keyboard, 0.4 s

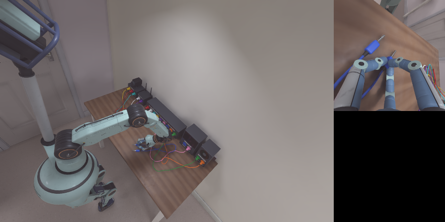R -28 1071 616, -77 64 0, -30 -36 88, 6, tips 0 -14 145, 5 3 141, -11 9 146. Base. Camera 1889, 13 72 68, 98 -18 0

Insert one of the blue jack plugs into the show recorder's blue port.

> a1 r5 l1 x4 thumb 0 5 -3 index -5 -2 -4 middle 4 -4 -5
